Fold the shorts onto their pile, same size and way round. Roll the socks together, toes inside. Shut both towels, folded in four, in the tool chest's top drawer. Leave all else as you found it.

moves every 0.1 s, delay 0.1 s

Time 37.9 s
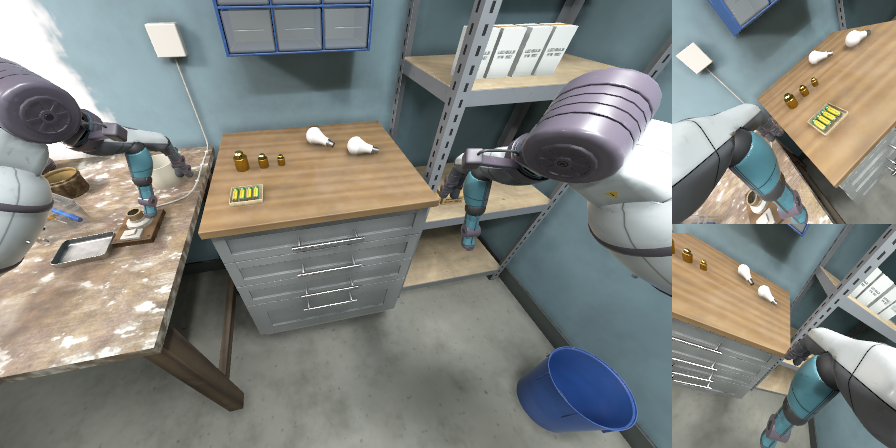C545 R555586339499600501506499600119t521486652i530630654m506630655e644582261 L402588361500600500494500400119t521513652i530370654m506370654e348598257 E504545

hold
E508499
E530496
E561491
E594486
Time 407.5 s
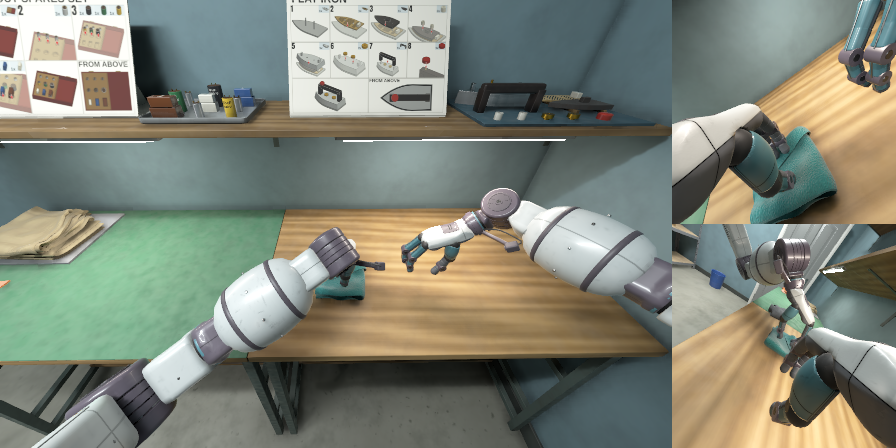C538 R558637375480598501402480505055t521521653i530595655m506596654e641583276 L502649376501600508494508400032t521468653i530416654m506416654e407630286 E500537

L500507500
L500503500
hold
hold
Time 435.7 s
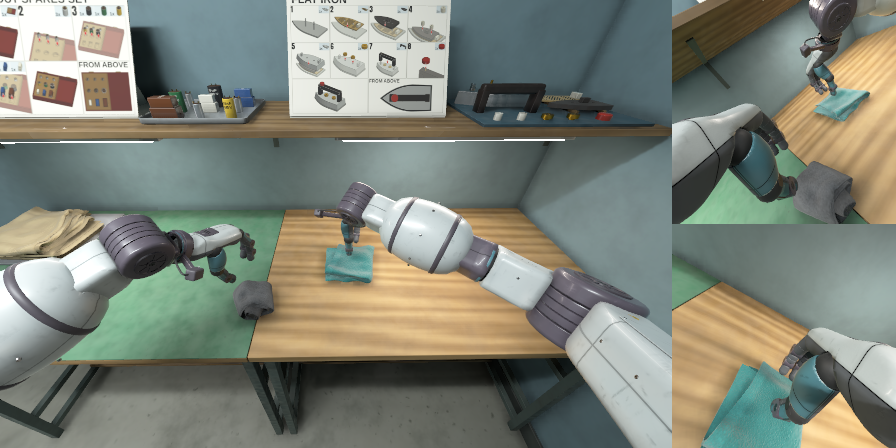C538 R507642408499600495518505598040t522528653i530588654m506588654e590594311 L433624361508598519463521409050t521477653i529407655m506407655e342599246 E500537

R493505527495505501500
R495508516
R498512505500501500500i500501500
R501515500e500504498
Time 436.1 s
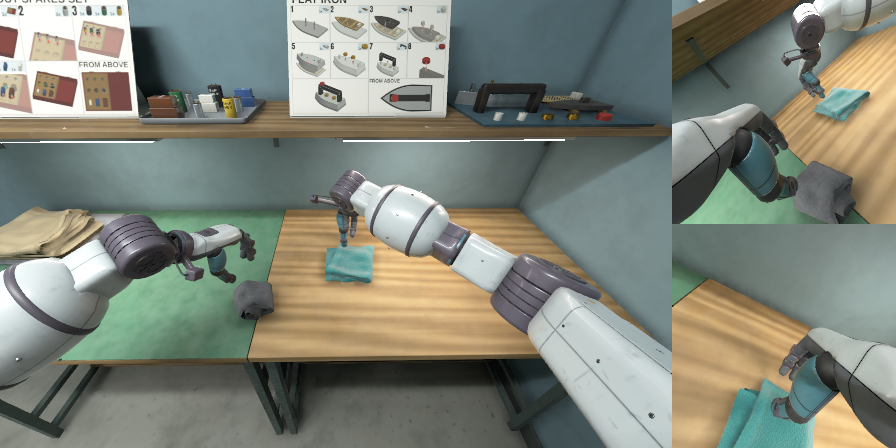C538 R504644417497599489524512596042t522527653i530589655m506590654e582593315 L433624361508598519463521409050t521477653i529407655m506407655e342599245 E500537

R501515500e501504498
R500515500
R499515499
R500509500
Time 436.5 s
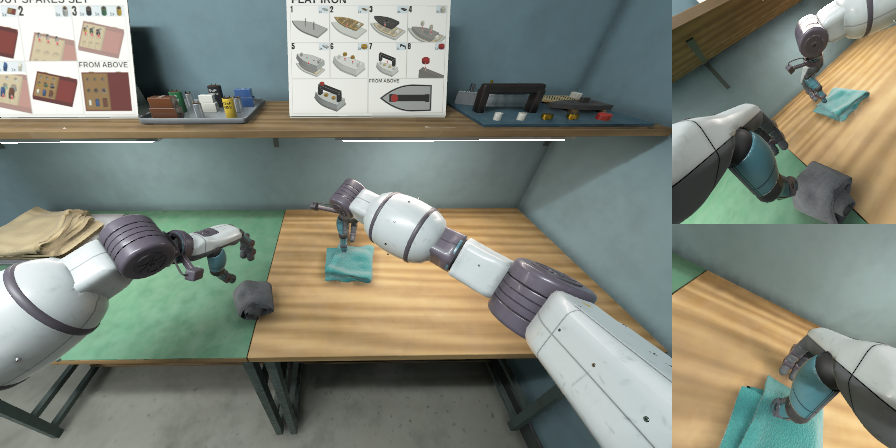C538 R505650417497599489524511596043t522527653i530590655m506590654e581595314 L433623361508598519463521409050t521477653i529407655m506407655e341599246 E500537

hold
hold
hold
R500504499i500499500
R500504498500500500500t501504500i500496500m500497500
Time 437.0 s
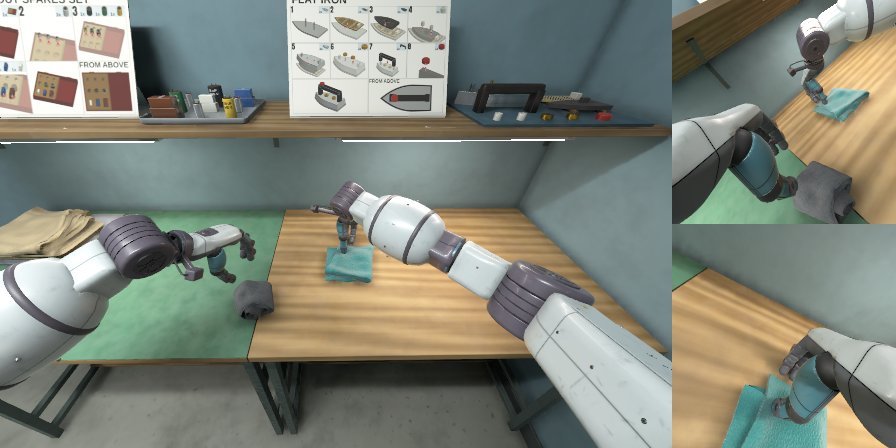C538 R504651417497599489524512596043t521527653i530590655m506590654e581595314 L433623361508598519463521409050t521477653i529407655m506407655e341599246 E500537

R500505497499500500500t501505500i500495500m500496500
R499504497m500496500
R499504497499500500500t500501500m500501500
R500504497498500500500t501505499i500496499m500499500
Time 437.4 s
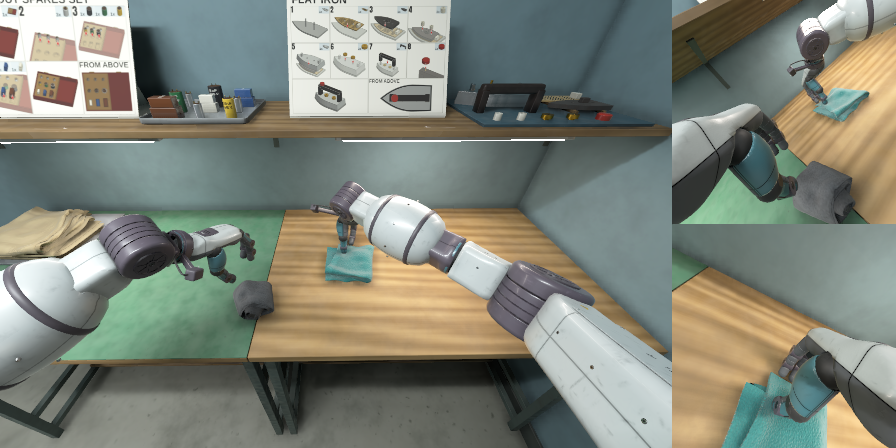C538 R504651416496599488524513596035t521530653i530585655m506586654e581596314 L433623361508598519463521409050t521477653i529407655m506407655e341599246 E500537

R500504497498500500500t501501500i500496500m500497500
R499504498498500500500t500502501i500495500
R499504498498500500500t500503501i500495500m500495500
R500504497498500501500t500505501i500495500m500493500
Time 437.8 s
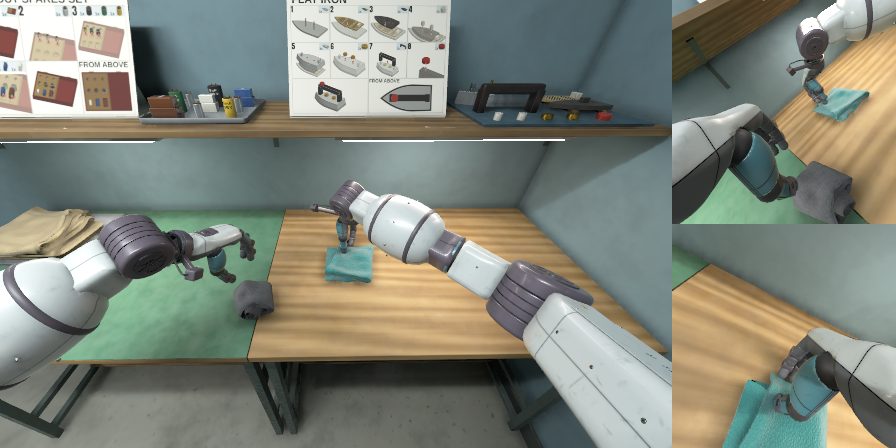C538 R504652415496599484524516596028t521535652i530581655m506584654e580595314 L433623361508598519463521409050t521477653i529407655m506407655e341599246 E500537

R500504497498500501500t501502500i500495500m500490500
R500504497498500500500t501503500i500495500m500495500
R500504497498500500500t501503500i500495500m500495500
R500503497i500495500m500495500
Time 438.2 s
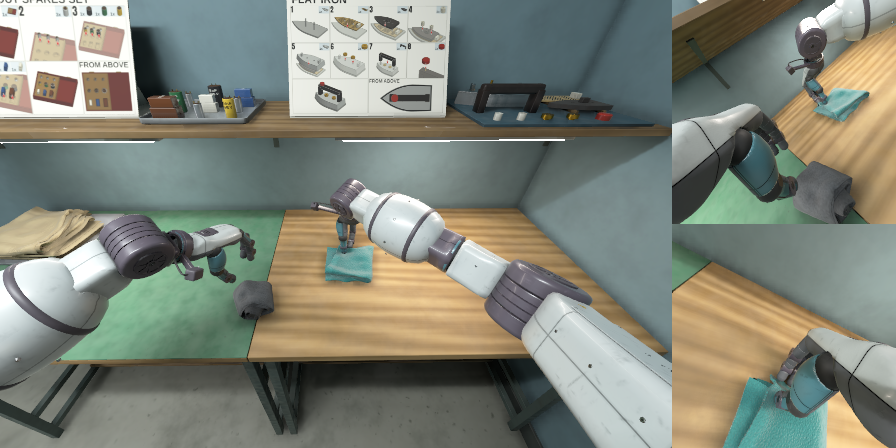C538 R504652414495598481524519595016t521539653i530575655m506576654e580595315 L433623361508598519463521409050t521477653i529407655m506407655e341599246 E500537

R500503497t500502501i500494500
R499503497t500502501i500494500m500494500
R499503497t500503500i500493499m500494499
Rt500504500i500492499m500494499
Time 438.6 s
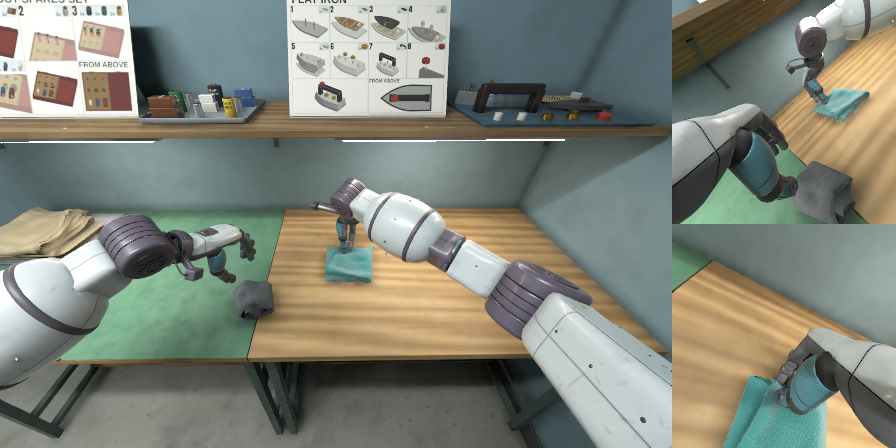C538 R503651413495598480524520595008t521543653i530570655m506572655e580595315 L433623361508598519463521409050t521477653i529407655m506407655e341599246 E500537

Rt501505500i500493499m500493499
Rt501500500i500493499
Ri500497499m500493499
Rt501505499i499495499m500497499
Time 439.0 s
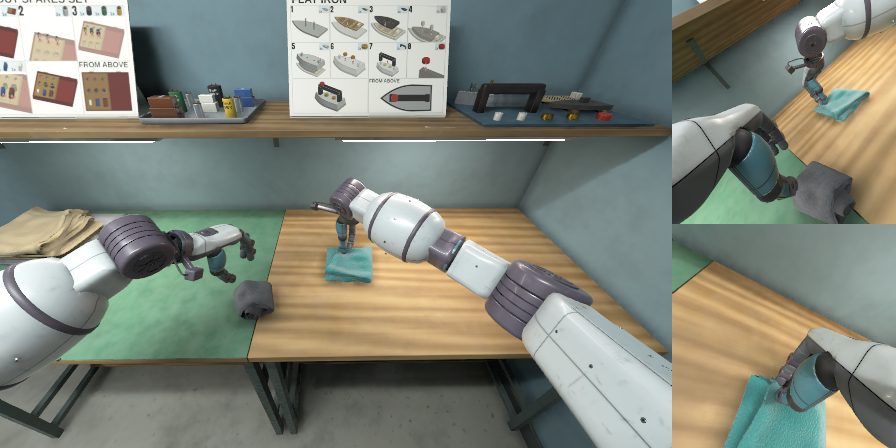C538 R503651413495598481524520595003t521543654i530566656m506567656e580595314 L433623361508598519463521409050t521477653i529407655m506407655e341599246 E500537

Rt501513497i499493497m501497498
Rt502518495i499489496m501496497
Rt502520494i499487495m501494497
hold
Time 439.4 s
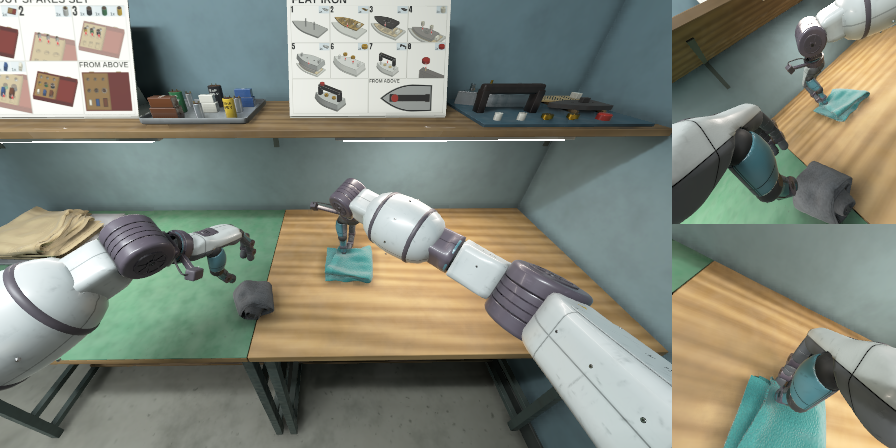C538 R503651413495598480524520595000t520544654i529565655m506565654e580595314 L433623361508598519463521409050t521477653i529407655m506407655e341599246 E500537

Rm500495497
hold
Rm500495497
hold
R501502499t503525491i500482493m501493496
R501498499501500499500t504526490m501492496
R501495499502499499500i499482492
R500493499502499499500
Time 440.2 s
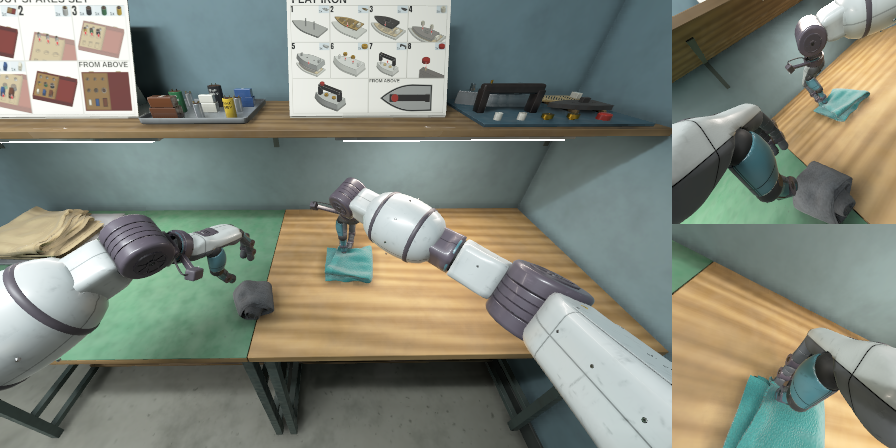C538 R503650413495598481524519595000t521545653i533564655m506564654e581595314 L433623361508598519463521409050t521477653i529407655m506407655e341598246 E500537

R500492499502499499500
R500492500502499500500t503525491
R497494497503498500500e506497499
R492497493505496499500e507499498
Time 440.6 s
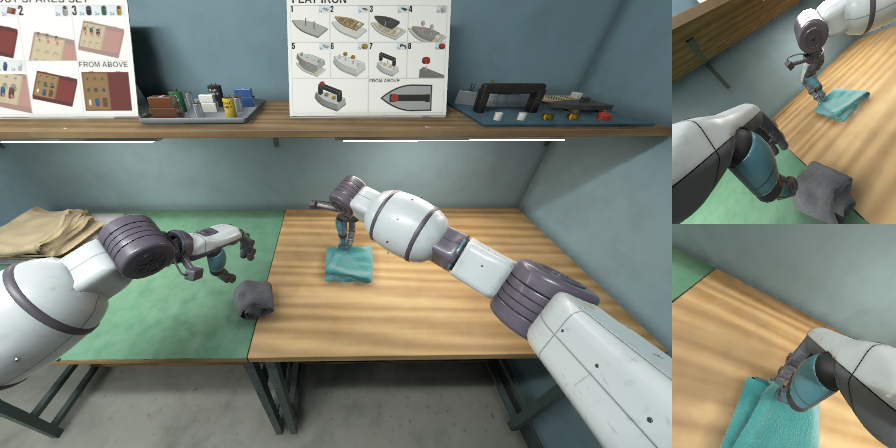C538 R503647412496599485522516596000t521546653i532565655m506563654e582595314 L433623361508598519463521409050t521477653i529407655m506407655e341598246 E500537

R489498490506495499500
R488499489506494499500
R488499490506494500500
R489499490505494500500
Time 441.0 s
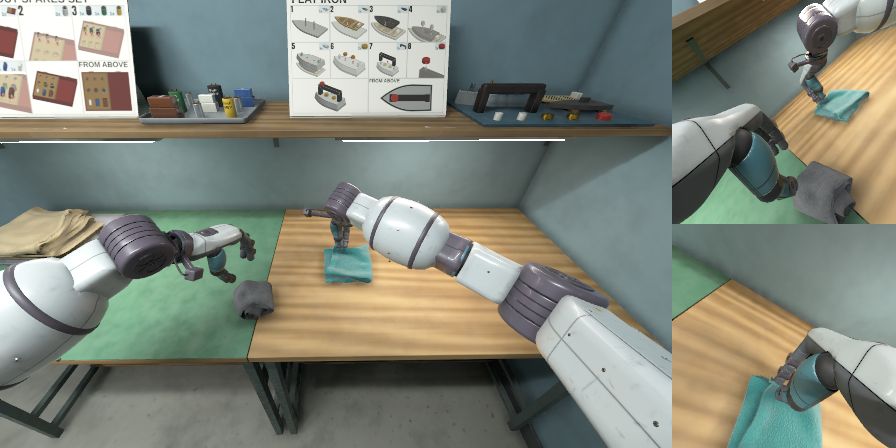C538 R499646409499600493514507599000t521546653i532565656m506564654e585595313 L433623361508598519463521409050t521477653i529407655m506407655e341599246 E500537

R489498490506494499500
R489499490506494499500
R492503493504496500500
R497507497
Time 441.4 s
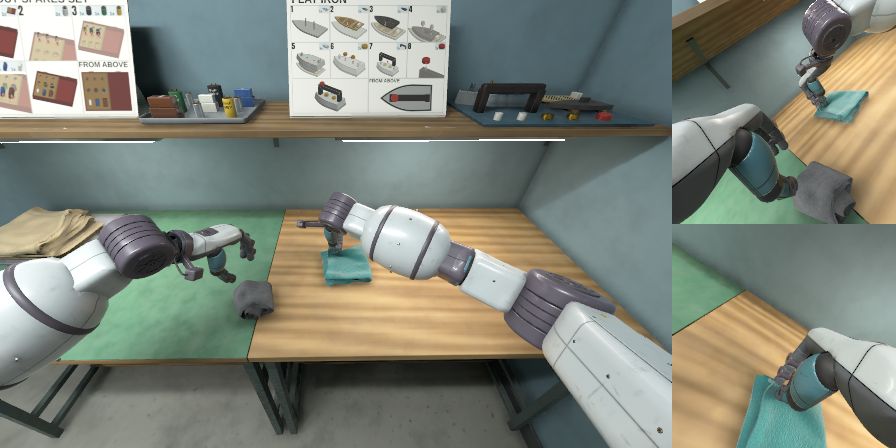C538 R494646405500600502506498600000t521547653i532565656m506564654e588597311 L433623361508598519463521409050t521477653i529407655m506407655e341598246 E500537

R499510499
R500511500
R500508500
hold
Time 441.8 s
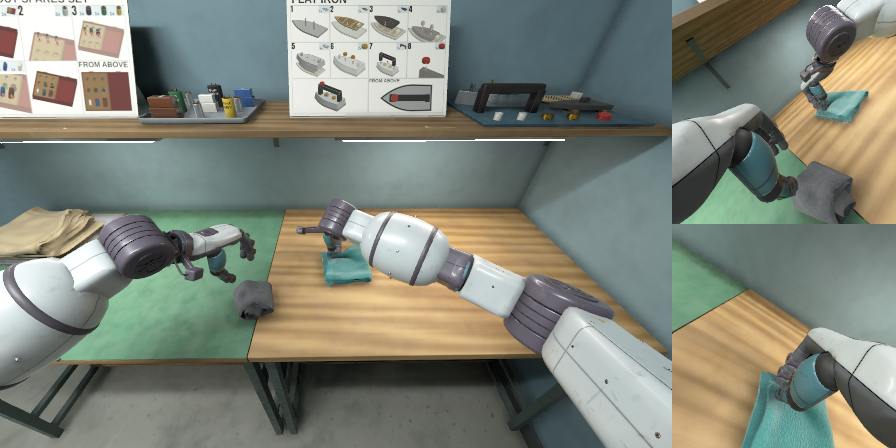C538 R494649404500600502505498600000t521547653i532566656m506563654e588599310 L433623361508598519463521409050t521477653i529407655m506407655e341598246 E500537

hold
hold
R500502502501500500500t503523492i497482493m500494497
R500502503503500499500t502515495i497490496m500499499e502498501
R501501503504500499500t500502499i498505500m500507500e502498500
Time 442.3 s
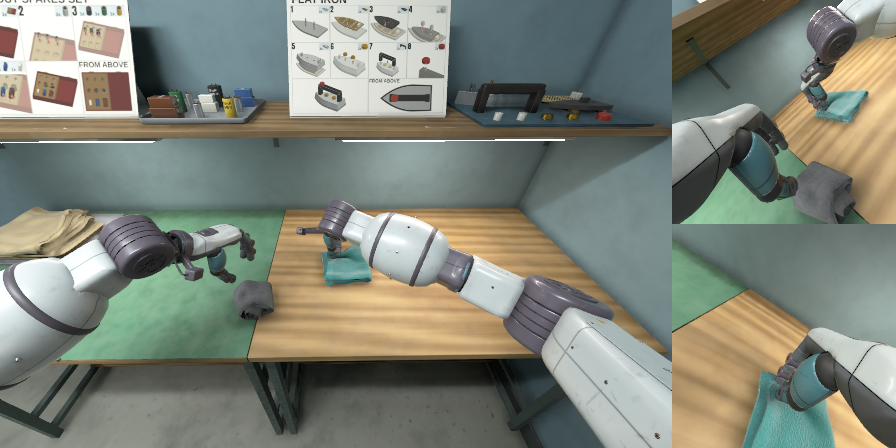C538 R494649405500600503505497600000t521547653i532566656m506563654e588600310 L433623361508598519463521409050t521477653i529407655m506407655e341599246 E500537

R501501503503500500500t500502500i498502499m500505501
R501501504t501497501i499505499m500507501
R501502504501500500500t501492501i499507498m500509501
R500501504t501488500i499512498m500514500
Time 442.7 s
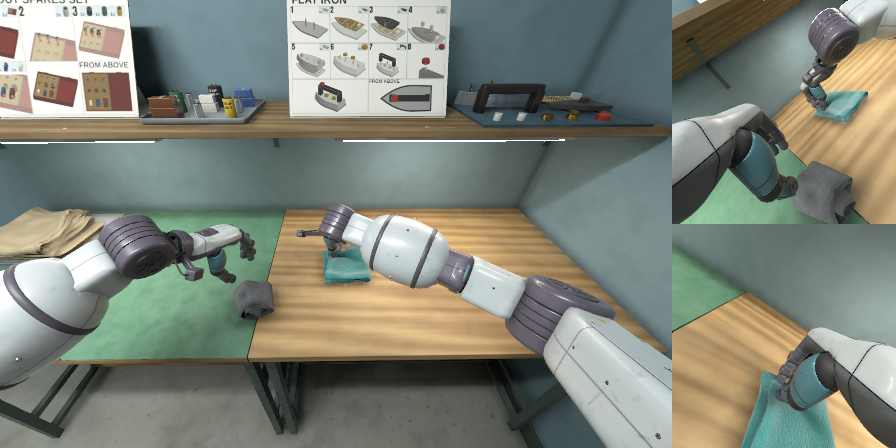C538 R494649406500600507505493600003t521546653i530570655m506569654e588599310 L433624361508598519463521409050t521477653i529407655m506407655e341599246 E500537

R500501504t501496500i500501500m500506501
R500500504t501495500i500500501m500501500
R500500503t501493500i500501501m500499500
R500500503t501490500i500507500m500504500
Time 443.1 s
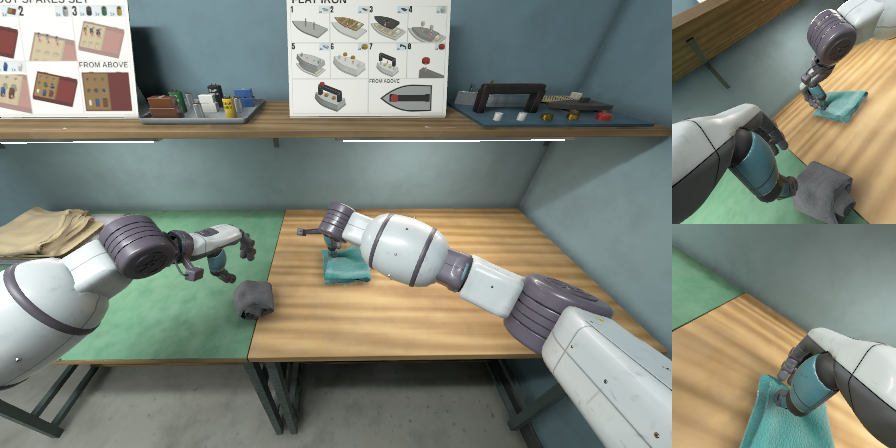C538 R494649408500600508505492600017t521539653i530575655m506577655e588599310 L433624361508598519463521409050t521477653i529407655m506407655e341599246 E500537

R500498503t501494500i500503500m500501500
R500490502t500493500i500503500m500503500
R500482501t500492500i500505500m500505500
R500477501t500491500i500509500m500509500
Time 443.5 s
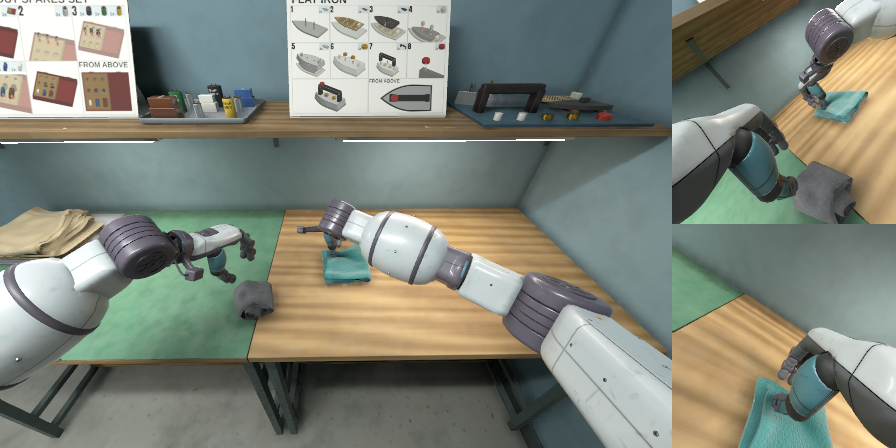C538 R494648409500600508505492600027t522532653i530580655m506580655e587598310 L433624361508598519463521409050t521477653i529407655m506407655e341599245 E500537

R500478500t500495500i500510500m500510500e502489505
R500486500
Rt500501500m500503500
hold
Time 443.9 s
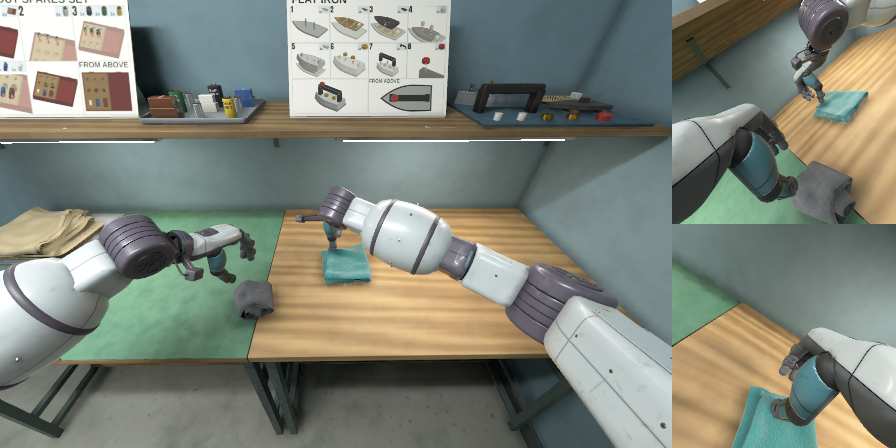C538 R494639409500600508505492600045t522524653i530590655m506590655e588594312 L433624361508598519463521409050t521477653i529407655m506407655e341599246 E500537

hold
R509499486501498500500t500498500i500502500m500502500
R518499471502495500500t500495500i500505500m500505500
R523499465502494500500t500493500i500506500m500506500e540503480
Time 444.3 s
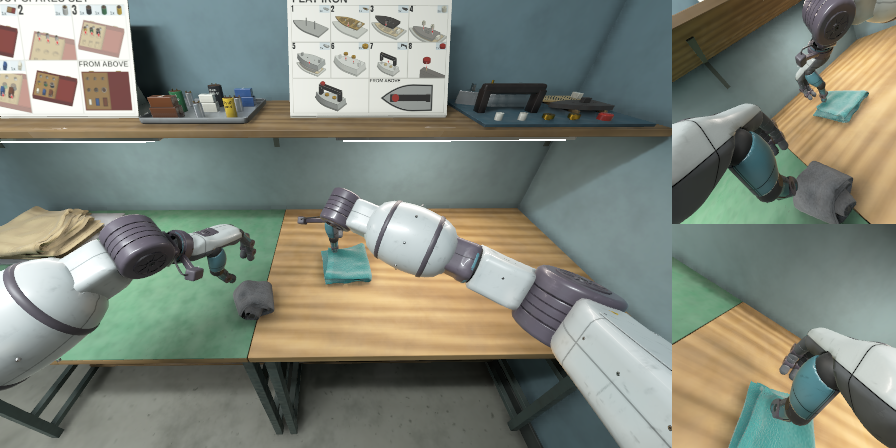C538 R497639405500600509503491600047t522525653i530592655m506592655e591595311 L433624361508598519463521409050t521477653i529407655m506407655e342598245 E500537

R522497466502494500500e538500480
R521498467502494500500e537499478
R520499467502494501500e536499477
R521499466502495501500e536498476
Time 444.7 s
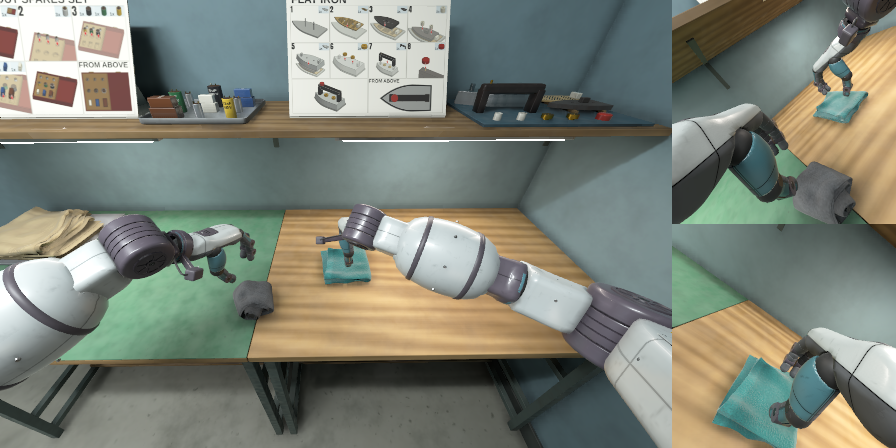C538 R505638390499599513494486599058t522519653i530597655m506597655e607596302 L433623361508598519463521409050t521477653i529407655m506407655e341599246 E500537

R521499468501495500500
R513498481501496500500
R504500494
L499501501
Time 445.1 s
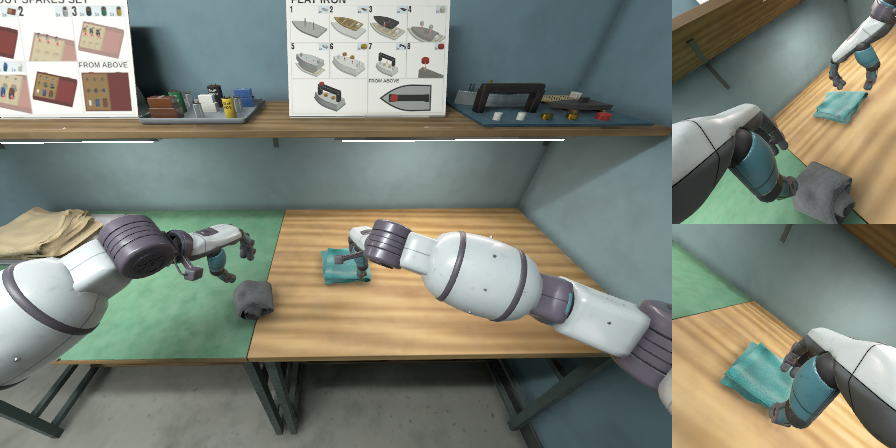C538 R512637380498599516488484598058t522518653i530597655m506597655e620595293 L433623361508598519463521409050t521477653i529407655m506407655e341598246 E500537

hold
hold
hold
R501500499
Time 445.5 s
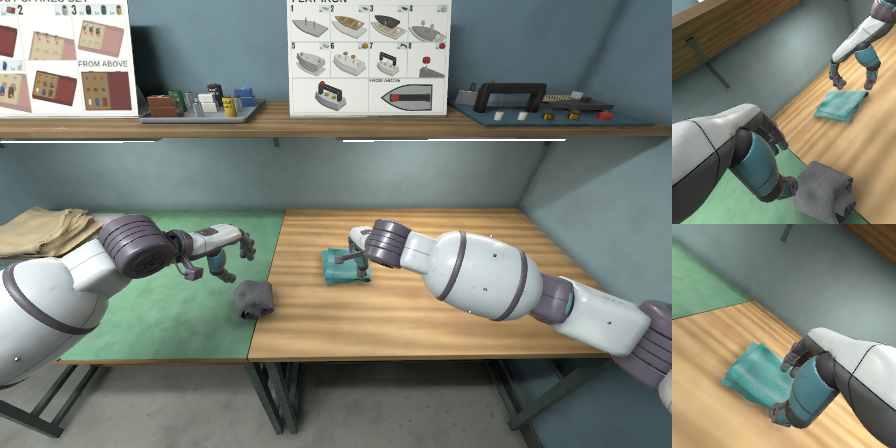C538 R512637380498599516488484598058t522518653i530597655m506597655e620595293 L433623361508598519463521409050t521477653i529407655m506407655e341598246 E500537

R501500500
hold
hold
hold
R496508501t500501500i500499500m500499500
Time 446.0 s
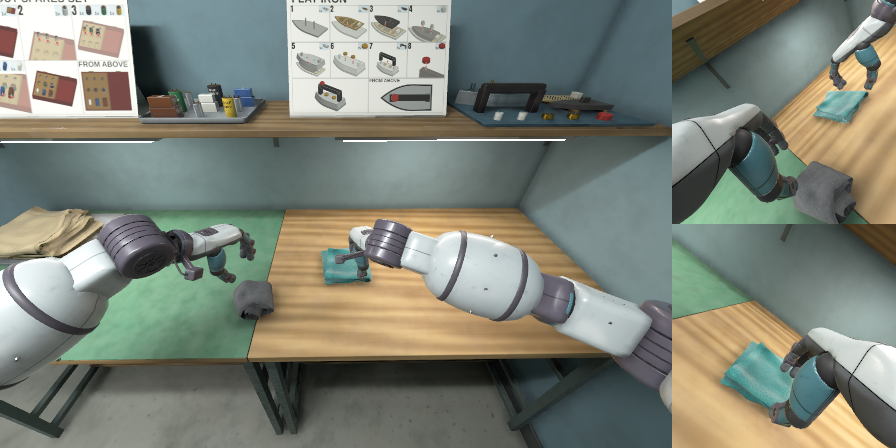C538 R512637380498599516488484598058t522518653i530597655m506597655e620595292 L433623361508598519463521409050t521477653i529407655m506407655e341598246 E500537

R492515503501500500500
R490519504
R490517504502500500500
R494515502
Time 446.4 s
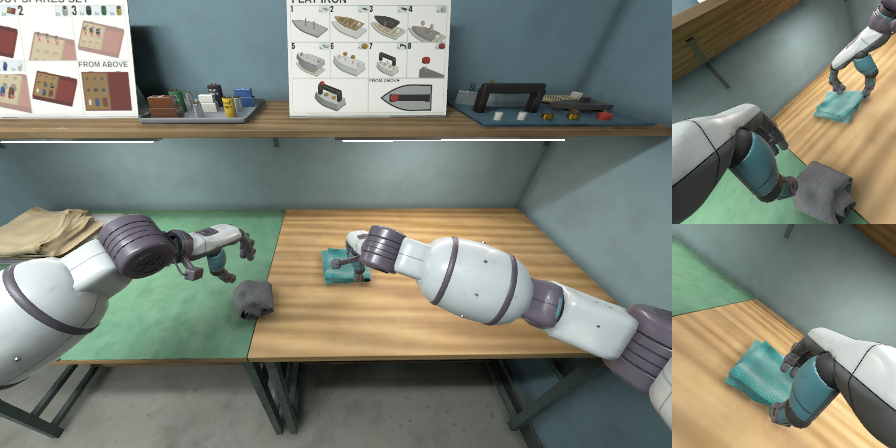C538 R510642381498599516488484598057t522519653i530596655m506596655e618598293 L433623361508598519463521409050t521477653i529407655m506407655e341598246 E500537

R498513500e498503499
R500511500
R500511500
R500512500
